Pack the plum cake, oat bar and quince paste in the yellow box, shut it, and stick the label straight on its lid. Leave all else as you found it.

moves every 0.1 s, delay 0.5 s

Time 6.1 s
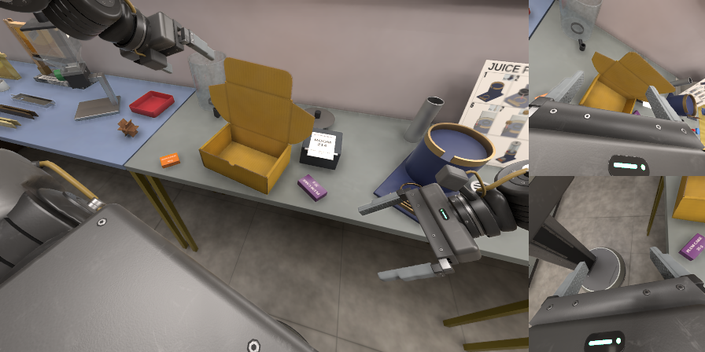C549 R552592289425566502501499600110e646561243 L464552379538564567592467479110e380515315

hold
R500498500 L500498500
R500493500e500493500 L500493500e500493500
R500485500e500485500 L500485500e500485500
R500479499e500479500 L500478499e500479500
R500474499e500476500 L500474499e500475499
R500472500e500474500 L500473500e501474498
R500477500e500477500 L500477500e500478499
R500481500e500480500 L500480500e500480500
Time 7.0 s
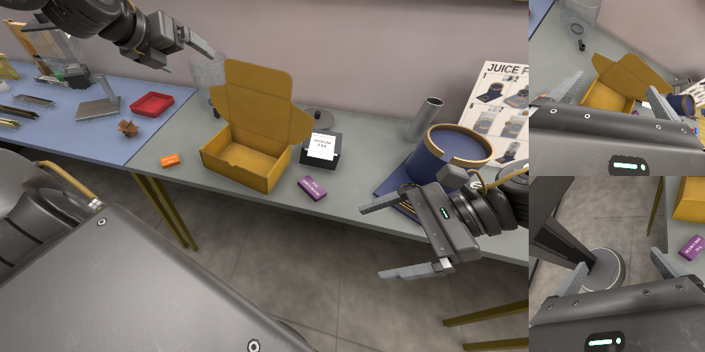C549 R552592289425566502501499600110e646560243 L464552379538564567592467479110e380515315

R500480500e500480500 L500480500e500480500
R500479500e500480500 L500479500e500479500
R500480500e500480500 L500480499e500480501
R500479500e500479500 L500479499e500479501
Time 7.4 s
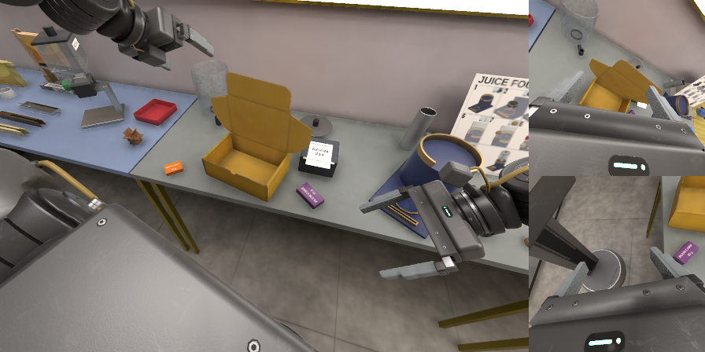C549 R552590289425566502501499600110e646559243 L463550379538563567592467479110e380514314

R500479500e500479500 L500479500e500479500
R500479500e500480500 L500479500e500479500
R500481500e500480500 L500481500e500480501
R500486499e500483499 L500486500e499484502
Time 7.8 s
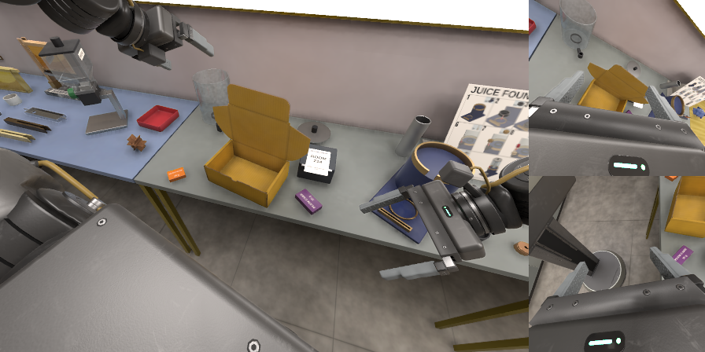C549 R552591289425566502501499600110e646561243 L463551379538564567592467479110e380515314

R500493499 L500493500e499492502
hold
hold
hold
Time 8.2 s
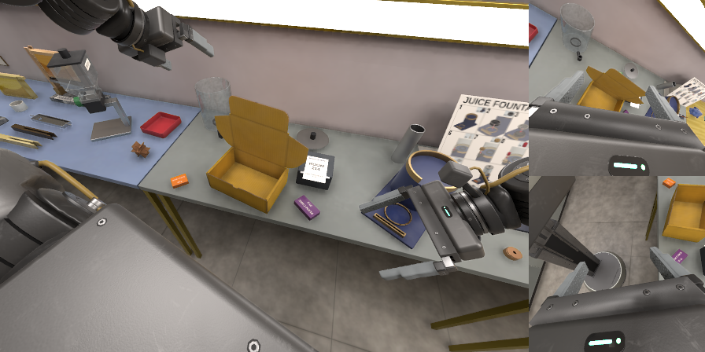C549 R552591289425566502501499600110e646560243 L463551379538564567592467479110e380514314

hold
hold
B500500502
B499500510
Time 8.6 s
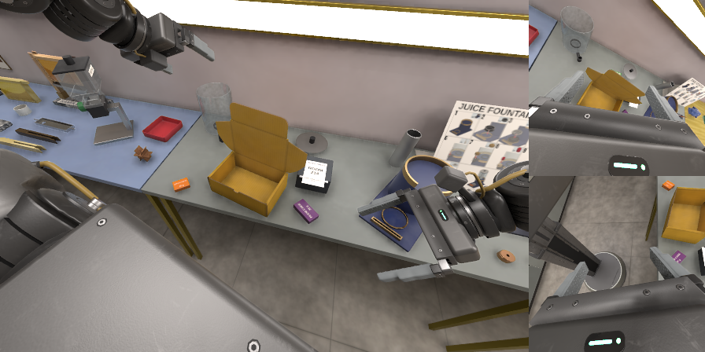C549 R552593289425566502501499600110e646561243 L463553379538564567592467479110e380515315

L500500500 B499500522
L498500499 B498500536
R498499501 B497500548
B496500558
L498499499 B496500565
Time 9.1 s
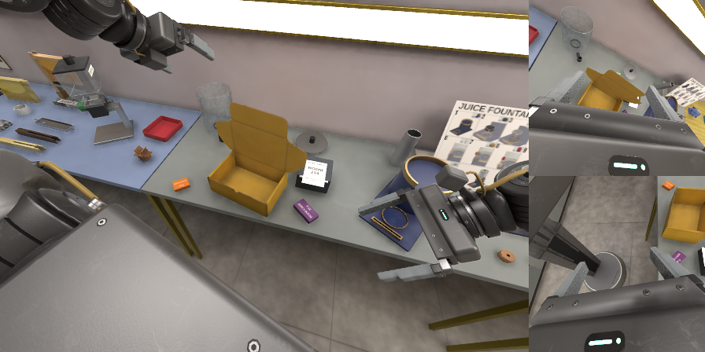C549 R552592289425566502501499600110e646561243 L463552379538564567592467479110e379515314

L499499499 B496500571
R500500499 B496500574
B496500575
L499500500 B495500574
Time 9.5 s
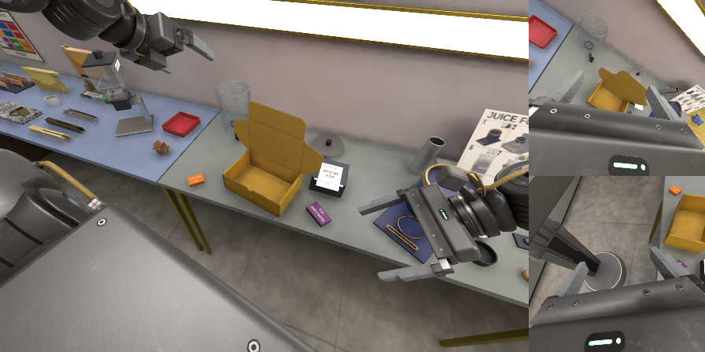C549 R552592289425566502501499600110e645560246 L463552379538564567592467479110e377515312

B495500572
B496500564
B497500555
L503499500 B497500545
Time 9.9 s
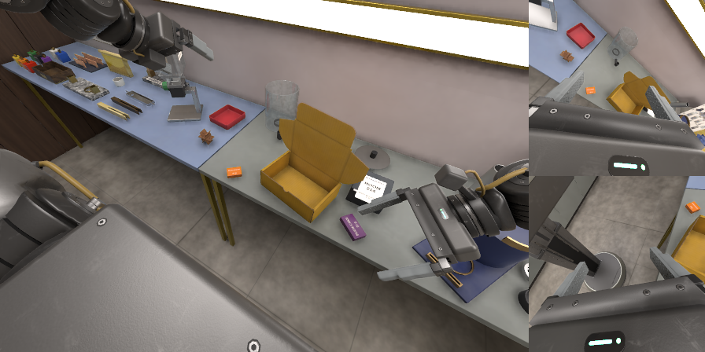C549 R552592289425566502501499600110e646561243 L463552379538564567592467479110e379516315

B498500535
B499500522
L501500500
R502500500 L502500500
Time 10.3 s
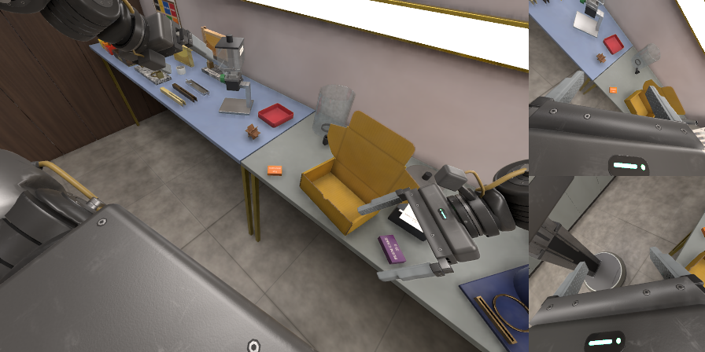C549 R552592289425566502501499600110e646561246 L463553379538563567592467479110e378516313

hold
hold
hold
L499500500
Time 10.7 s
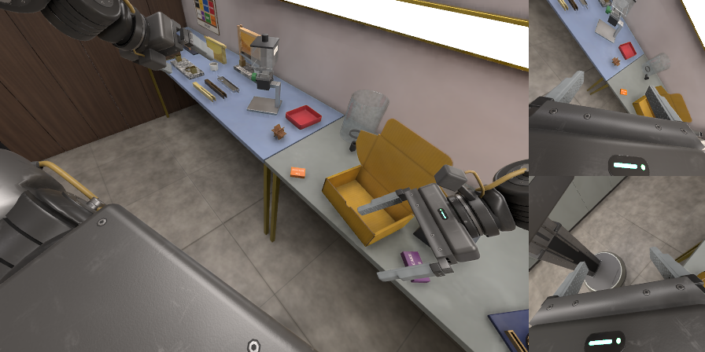C549 R552592289425566502501499600110e646561243 L463552379538563567592467479110e380516315

hold
hold
R500500499
hold
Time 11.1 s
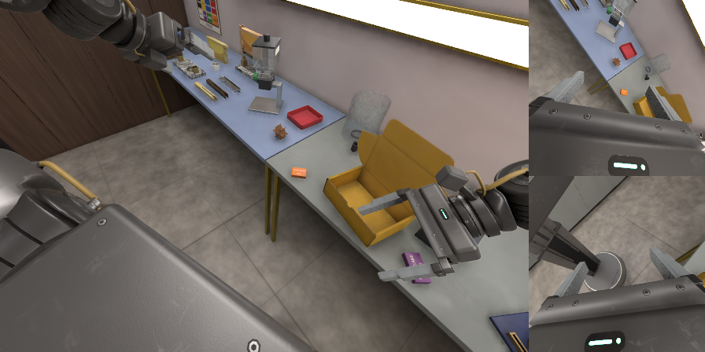C549 R552592289425566502501499600110e646560243 L463552379538563567592467479110e379515315

hold
R506506501500505500460
R512512502500510500460
R519519502501514501460
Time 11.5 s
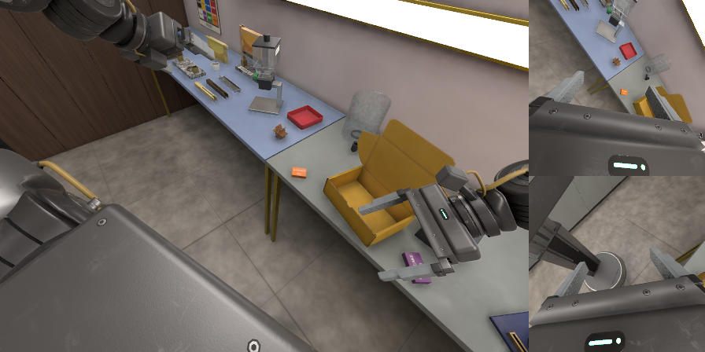C549 R552592289425566502501499600110e646561243 L464552379538564567592467479110e380515315

R524523503501518501462
R526525503501519501500
R526525503501520501500
R525525503501520501500
